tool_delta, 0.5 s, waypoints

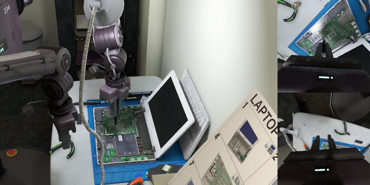R -195 767 788, 0 100 0, -47 0 88, 26. L -51 800 978, 0 100 -1, 58 0 82, 11. Base. Camera 916, 2 59 81, 100 -4 0

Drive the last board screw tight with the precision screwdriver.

R500500500 L500501504500501636489 B500500500
